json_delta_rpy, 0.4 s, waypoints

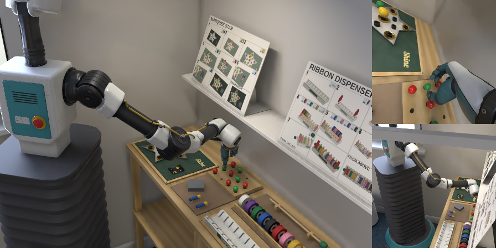R 423 -587 64, 0 -1 -100, 99 12 0, 32, tips 15 23 124, 24 70 125, 6 71 125, -10 40 66, -22 39 60. Base. Camera -1188 -743 1160, 85 18 -49, 21 -98 1

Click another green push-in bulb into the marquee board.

{"arm": {"position": {"x": 0.1, "y": 1.1, "z": -21.9}, "rotation": {"roll": -0.4, "pitch": -0.1, "yaw": -0.5}, "thumb": {"thumb_x": 0.1, "thumb_y": 0.1, "thumb_z": 0.0}, "index": {"index_x": -0.1, "index_y": -0.4, "index_z": 0.0}, "middle": {"middle_x": 0.0, "middle_y": 0.1, "middle_z": 0.0}, "ring": {"ring_x": 0.0, "ring_y": 0.1, "ring_z": -0.2}, "little": {"little_x": 0.4, "little_y": 0.5, "little_z": -0.4}}, "base": {"forward": 0.1, "left": -0.1, "turn_left": 0.0}}
